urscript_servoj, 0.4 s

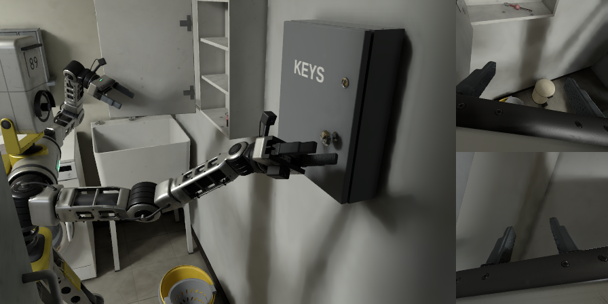R joints 86 17 25 41 79 31 24, 618 -634 1401, 37 -86 35, -84 -15 53, 56. L joints 86 73 -21 129 -80 89 29, 351 235 1309, 77 -40 -50, -50 -87 -7, 110. Torso joints 429. Camera 244 -1148 1667, 32 86 -39, 94 -35 0
servoj([1.5080, 0.3004, 0.4292, 0.7158, 1.3763, 0.5324, 0.4151]) # right
rq_move(125) # right
servoj([1.5078, 1.2658, -0.3669, 2.2577, -1.3946, 1.5570, 0.5091]) # left
rq_move(0) # left
set_torso([0.429])

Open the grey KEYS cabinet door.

servoj([1.4640, 0.4787, 0.1959, 0.6209, 1.2680, 0.2617, 0.7536]) # right
